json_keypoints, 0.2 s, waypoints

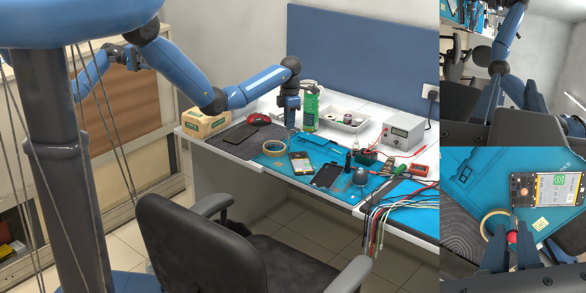R 433 -616 882, 0 0 -100, -92 -40 0, 16. L 473 -112 1097, -35 -94 -1, -1 0 100, 35. Base. Camera -1325 -737 1774, 85 19 -49, 19 -98 -4
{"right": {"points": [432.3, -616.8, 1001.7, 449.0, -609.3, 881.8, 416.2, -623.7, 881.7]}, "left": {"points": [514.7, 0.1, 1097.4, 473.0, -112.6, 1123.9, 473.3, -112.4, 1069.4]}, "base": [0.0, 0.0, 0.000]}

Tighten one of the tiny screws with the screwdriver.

{"right": {"points": [432.0, -616.5, 994.7, 441.6, -612.0, 874.7, 422.8, -620.2, 874.7]}, "left": {"points": [514.6, 0.2, 1097.4, 473.0, -112.5, 1123.9, 473.3, -112.3, 1069.4]}, "base": [-0.1, 0.0, 0.000]}
